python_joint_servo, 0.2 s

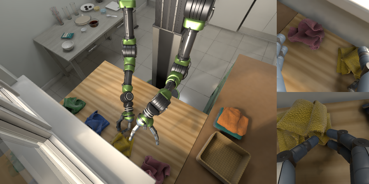R joints -29 18 57 52 -18 57, 676 81 848, 82 -1 -58, -1 -100 0, 14, tips 0 -16 145, 12 15 147, -12 15 146. L joints 6 8 105 27 -62 92, 676 278 1025, 63 33 -70, 46 -89 0, 126, tips 0 75 145, 12 -74 146, -12 -74 146. Torso joints 708. Base. Camera 820 407 1833, -40 -35 -85, -57 82 -7
right.servo_j([-0.515, 0.313, 0.989, 0.901, -0.314, 0.999])
right.gripper.move(0.014)
right.move_thumb(0.000, -0.016, 0.145)
right.move_index(0.012, 0.015, 0.147)
right.move_middle(-0.012, 0.015, 0.146)
left.servo_j([0.110, 0.146, 1.827, 0.476, -1.081, 1.609])
left.gripper.move(0.126)
left.move_thumb(0.000, 0.075, 0.145)
left.move_index(0.012, -0.074, 0.146)
left.move_middle(-0.012, -0.074, 0.146)
torso.move(0.708)
base.move(0.000, 0.000, 0.000)

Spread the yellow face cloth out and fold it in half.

right.servo_j([-0.506, 0.344, 0.927, 0.991, -0.303, 0.902])
right.gripper.move(0.015)
right.move_thumb(0.000, -0.017, 0.145)
right.move_middle(-0.012, 0.016, 0.146)
left.move_index(0.012, -0.073, 0.146)
left.move_middle(-0.012, -0.073, 0.146)
